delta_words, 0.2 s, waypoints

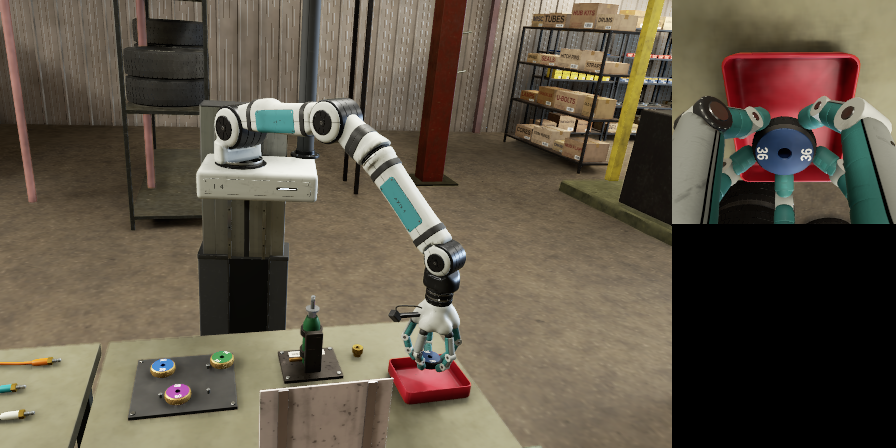R 259 708 1042, -1 100 0, 65 1 76, 51, tips 0 -32 146, 31 -10 146, 20 28 146, -20 28 146, -31 -11 146. Base. Camera 786, 2 35 94, 100 -6 0

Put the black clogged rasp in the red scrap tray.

R down 5 tipaway 0 close 15t500510496i487504495m492489495r508489495l514503495 B500499500
